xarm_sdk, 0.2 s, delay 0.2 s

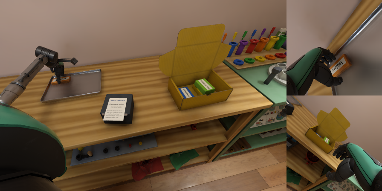R 452 -226 1031, 31 18 -94, 67 66 34, 55, tips 15 12 124, 21 82 125, 4 82 126, -13 82 122, -27 85 109. L 424 757 896, -23 25 -94, -75 -67 0, 59, tips 15 -10 125, 21 -84 125, 4 -84 125, -13 -85 122, -28 -87 109. Base. Head 27 41. Camera 111 39 1341, 62 34 -71, 45 -89 -4
right.set_servo_cartesian([451.6, -225.5, 1031.4, 159.8, 4.9, 132.9])
right.set_gripper_position(487)
right.move_thumb(15.0, 11.9, 124.5)
right.move_index(20.6, 82.1, 125.1)
right.move_middle(3.8, 81.8, 125.6)
right.move_ring(-12.6, 82.5, 121.7)
right.move_little(-27.4, 84.9, 109.5)
left.set_servo_cartesian([423.7, 757.0, 896.1, 180.0, 20.0, -48.2])
left.set_gripper_position(522)
left.move_thumb(15.2, -10.0, 124.7)
left.move_index(20.6, -83.8, 125.2)
left.move_middle(3.8, -84.1, 125.1)
left.move_ring(-12.8, -85.4, 121.8)
left.move_little(-27.6, -87.1, 109.2)
base.move(0.0, 0.0, 0.0)
head.move(27.1, 40.9)

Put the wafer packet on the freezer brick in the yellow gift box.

right.set_servo_cartesian([451.8, -225.5, 1031.3, 159.8, 4.9, 132.9])
right.set_gripper_position(486)
right.move_thumb(15.1, 12.0, 124.5)
right.move_index(20.6, 82.6, 125.1)
right.move_middle(3.8, 82.1, 125.7)
right.move_ring(-12.6, 82.9, 121.7)
right.move_little(-28.1, 84.4, 108.8)
left.set_servo_cartesian([427.4, 758.8, 889.7, 180.7, 19.8, -49.2])
left.set_gripper_position(525)
left.move_thumb(15.3, -9.7, 124.7)
left.move_index(20.8, -83.3, 125.2)
left.move_middle(3.8, -83.3, 124.9)
left.move_ring(-12.8, -85.2, 121.7)
left.move_little(-27.7, -87.2, 109.2)
base.move(0.1, -0.1, 0.0)
head.move(27.0, 40.9)
